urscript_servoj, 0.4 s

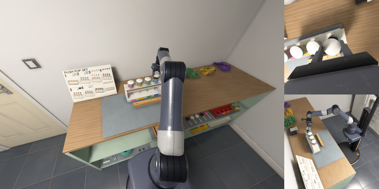R joints 20 54 40 6 72 -21, 694 -205 240, 26 1 -97, 1 -100 0, 55. Torso joints 576. Base. Head -17 46. Camera 19 130 744, 67 -20 -72, -28 -96 0
servoj([0.3444, 0.9434, 0.6968, 0.0990, 1.2539, -0.3752])
rq_move(127)
set_torso([0.576])
set_base([0.000, 0.000, 0.0000])
set_head([-0.2889, 0.7969])

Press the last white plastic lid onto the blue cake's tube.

servoj([0.3464, 0.9785, 0.6797, 0.1010, 1.2290, -0.3799])
rq_move(151)
set_base([0.000, 0.000, 0.0001])
